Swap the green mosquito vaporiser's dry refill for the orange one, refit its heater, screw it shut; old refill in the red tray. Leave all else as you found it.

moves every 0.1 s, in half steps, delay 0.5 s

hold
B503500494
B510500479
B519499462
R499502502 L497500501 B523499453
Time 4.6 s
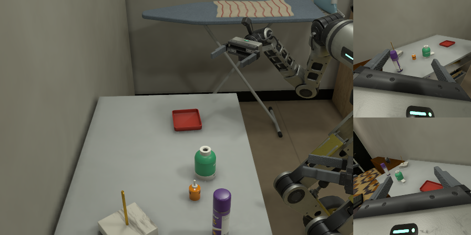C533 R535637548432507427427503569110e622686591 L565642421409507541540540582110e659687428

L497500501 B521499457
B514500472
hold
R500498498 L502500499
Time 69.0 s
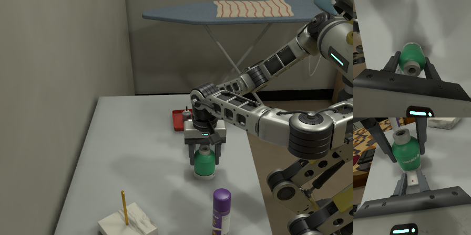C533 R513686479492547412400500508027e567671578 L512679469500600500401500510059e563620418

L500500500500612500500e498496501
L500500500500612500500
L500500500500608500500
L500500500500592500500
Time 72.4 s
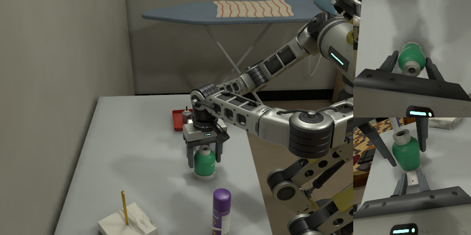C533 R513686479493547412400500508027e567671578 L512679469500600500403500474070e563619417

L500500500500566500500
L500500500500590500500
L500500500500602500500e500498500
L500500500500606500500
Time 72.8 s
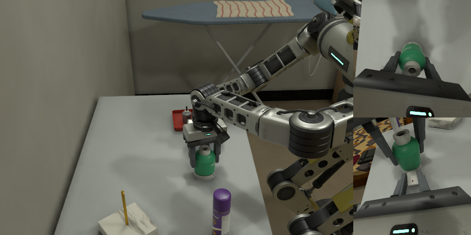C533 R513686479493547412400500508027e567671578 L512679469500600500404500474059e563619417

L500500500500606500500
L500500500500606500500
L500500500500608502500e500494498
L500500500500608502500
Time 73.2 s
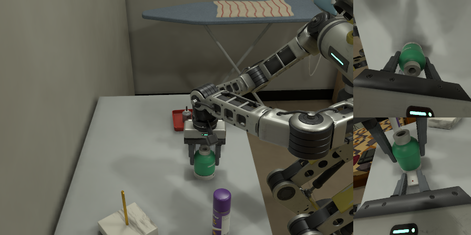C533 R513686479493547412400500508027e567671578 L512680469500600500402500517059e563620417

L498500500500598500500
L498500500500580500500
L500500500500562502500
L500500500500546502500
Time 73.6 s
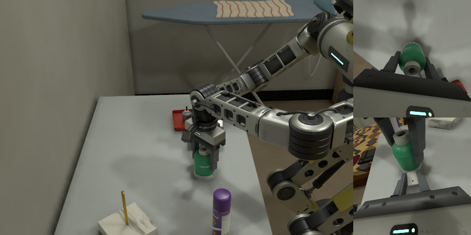C533 R513686479493547412400500508027e567671578 L512680469500600500441500581059e563620417

L500500500500528500500
L498500500500512500500
hold
hold
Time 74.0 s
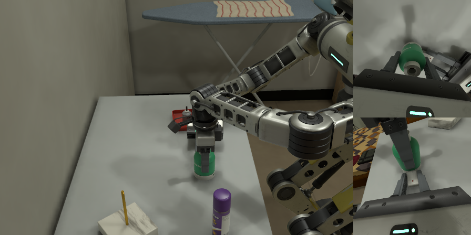C533 R513686479492547412400500508027e567671578 L512680469501600500501500600059e563620418

L500500500500520502500e500490498
L500500500500538502500
L500500500500546502500
L500500502500544500500
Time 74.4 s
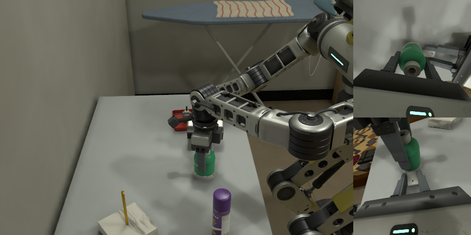C533 R513686479493547412400500508027e567671578 L512680469501600500530500596059e563620417

L498500501500528500500
hold
L500500500500502502500
hold
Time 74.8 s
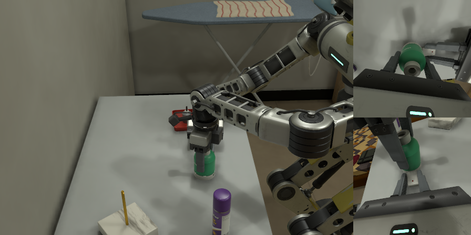C533 R513686479492547412400499508027e567671578 L512680469500600500543500590059e563619417

hold
hold
L498500500500500500511
hold
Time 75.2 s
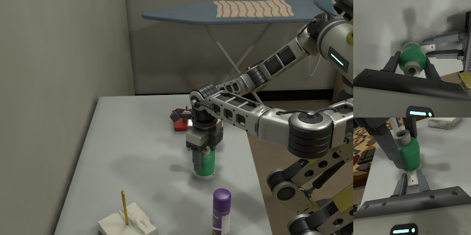C533 R513686479492547412400500508027e567671578 L512680469501600500560500580059e563619418

hold
hold
L500500500500486502500
L500500500500460502500
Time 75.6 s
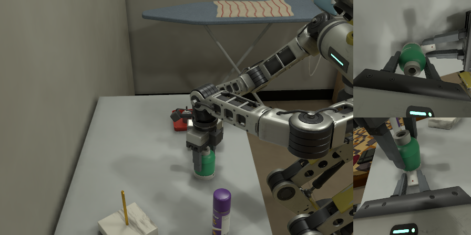C533 R513686479493547412400500508027e567671578 L512680469500600500561500579060e563619418

L500500500500434500500
L500500500500410500500e500496500
L500500500500398500500
L502500500500394500500
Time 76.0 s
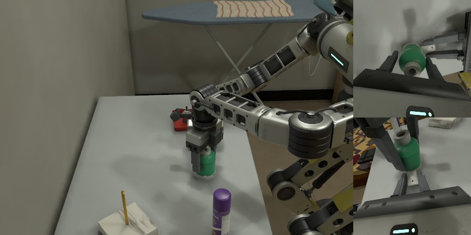C533 R513686479493547412400500508027e567671578 L512680469500600500560500580070e563619418

L500500500500392500500
L500500500500392500500e500498500
L500500500500392500500
L500500500500392500500
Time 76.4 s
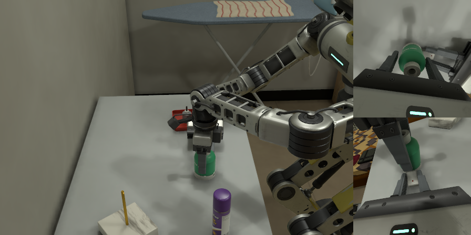C533 R513686479493547412400500508027e567671578 L512680469500600500511500599070e563619418

L500500500500392500500e500498500
L500500500500392500500
L500500500500392500500
L500502500500392500500e500498500
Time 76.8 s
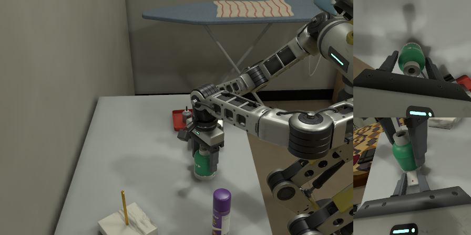C533 R513686479493547412400500508027e567671578 L512680469500600500438500578070e563620418

L500500500500392500500
L500498500500392500500
L500500500500402500500
L500502500500420500500
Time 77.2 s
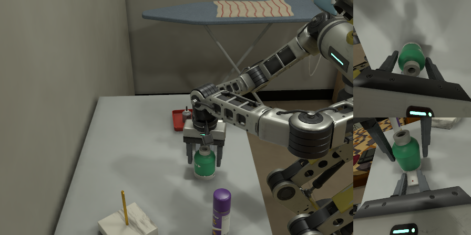C533 R513686479493547412400500508027e567671578 L512680469500600500402500520070e563619418

L500500500500446500500e500498500
L500500500500474500500
hold
hold
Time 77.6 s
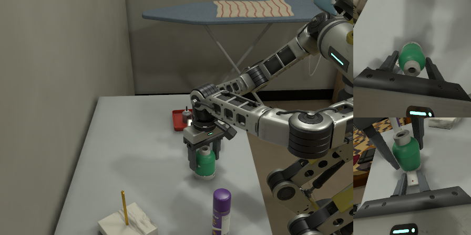C533 R513686479493547412400500508027e567671578 L512680469500600500422500437070e563620418

L500500500500500500481
hold
hold
hold
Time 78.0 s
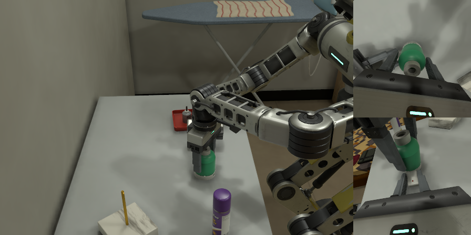C533 R513686479493547412400500508027e567670578 L512680469500600500447500415070e563620418

L500500500502506500500
L500500500500526500500
L500500500500552500500
L500500500500578500500e500498500
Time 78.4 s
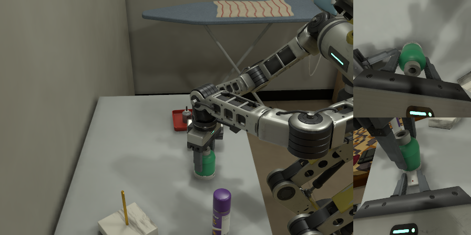C533 R513686479493547412400500508027e567670578 L512680469500600500447500415059e563620418

L500500500500596500500
L500500500500602500500
L500500500500604500500e500496498
L500500500500606500500
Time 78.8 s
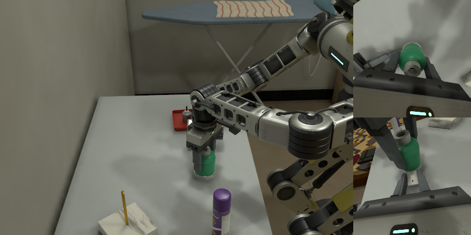C533 R513686479493547412400500508027e567670578 L512680469500600500440500420059e563620418

L500500500500606500500
L500500500500606500500
L499500498500604500500e500496500
L499500498500604500500
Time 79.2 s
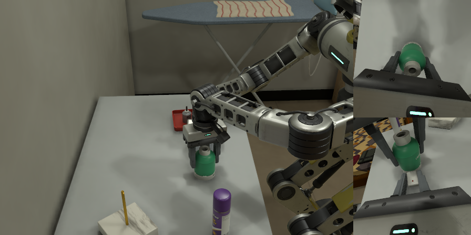C533 R513686479493547412400500508027e568670578 L512680469500600500402500481059e563620418

L498500500500606500500
L500500500500606500500
L500500500500602502500e500494498
L500500500500588502500
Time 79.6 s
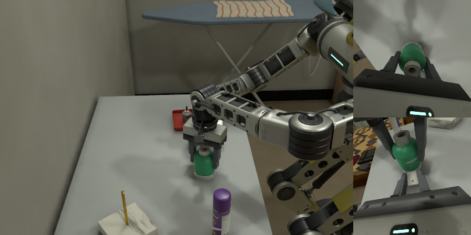C533 R513686479493547412400500508027e567671578 L512680469500600500416500555059e563620418

L498500500500572500500
L498500500500554500500
L500500500500538500500
L500500500500522502500
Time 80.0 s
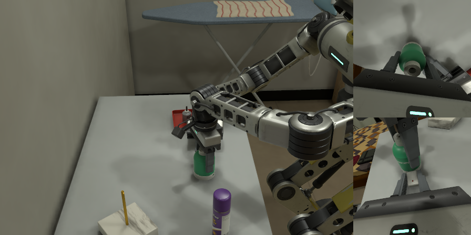C533 R513686479493547412400500509027e567671578 L512680469500600500477500597059e563620418

hold
L502500500500506500500
hold
hold
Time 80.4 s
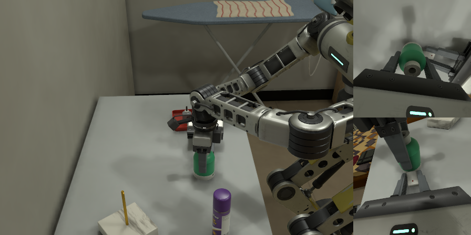C533 R513686479491547412400500510027e568671578 L512680469500600500523500597059e563620418

hold
L500500500500512500500
L500500500500518500500
L502500500500522500500
L502500500500522500500
L500500502500516500500
hold
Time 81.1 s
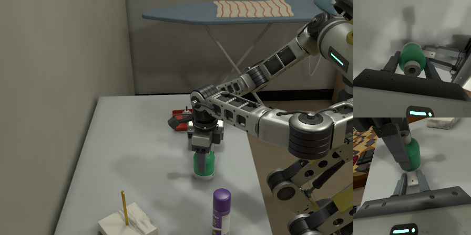C533 R513686479491547412401500510027e568671578 L512680469500600500527500596059e563620417

hold
hold
L502500500500514500500
L502500500500520500500
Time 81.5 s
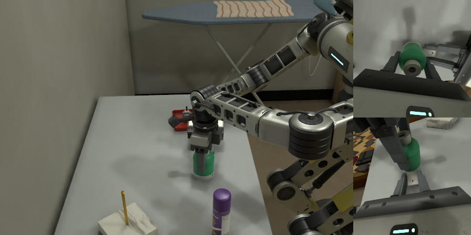C533 R513686479490547412401500511027e568671578 L512680469500600500534500594060e563620417

L500500500500524500500
L500500502500522500500
L500500502500516500500
hold
hold
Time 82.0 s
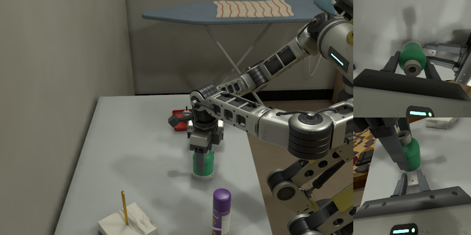C533 R513686479490547412401500512027e568671578 L512680469500600500537500593060e563620418

R504500499500494500517 L502500500502508500516
hold
L500500500
hold
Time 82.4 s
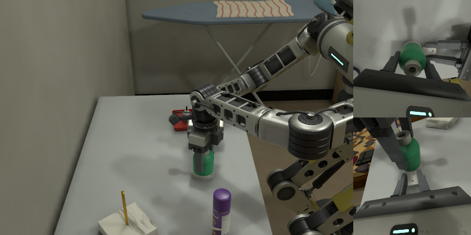C533 R513686479490547412401500511027e568671578 L512680469500600499546500589060e563620418

R498498501 L498498500
R498488508 L500488498
R502474519 L500472500500496500500
R503450538e499494514 L500450500503480503500e504472493
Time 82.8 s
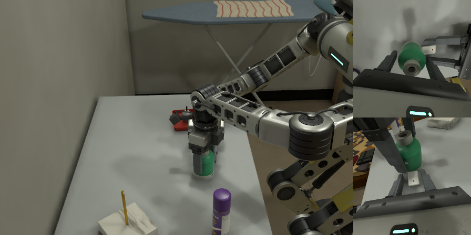C533 R513686479491547412400500510044e568671578 L513680469500600500548500588076e563620417

R504428550e496478540 L500430502507464506500
R505418555 L502420500508448508500
R504418552 L511422499510438511500
R503438538 L532438496509434513500
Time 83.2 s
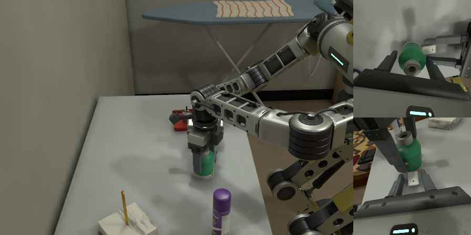C533 R513686479492547412400500508044e567671578 L512680469500600500549500587076e563620417

R501462523 L554458491509436513500
R501482511 L566478490507442512500
L569488488504450509500e538484456
R500500500 L554492491502466507500
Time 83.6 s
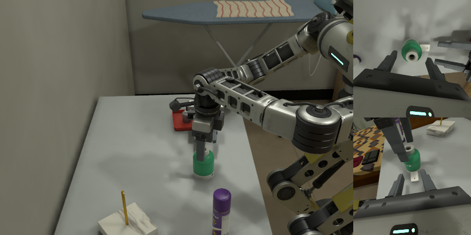C533 R514672489492547412400499509044e567666586 L512666469496600504527498596076e565613415

L534492494501480502500
L515496498500492500500
hold
hold
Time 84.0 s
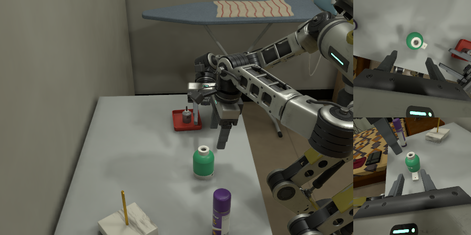C533 R514662494492547412400500508044e566663591 L522656468483598506482492598076e572609405

hold
hold
hold
hold
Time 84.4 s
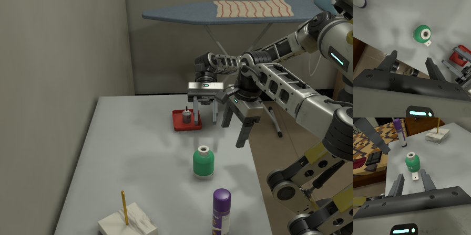C533 R514662495493547412400500508044e566663591 L531654466479598503466489593076e576607401

hold
hold
hold
hold
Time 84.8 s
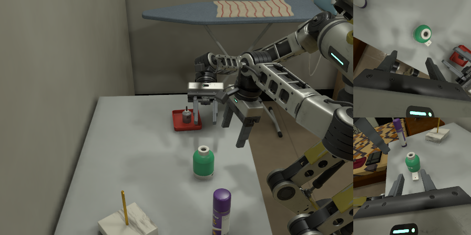C533 R514662494493547412400500508044e566663591 L531654466479598503466490594076e576607401

hold
hold
hold
hold
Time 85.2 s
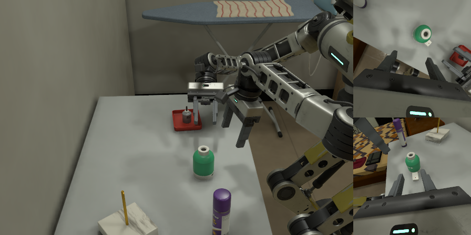C533 R514662494493547412400500508044e566663591 L530654466479598503466490594076e575607401

done
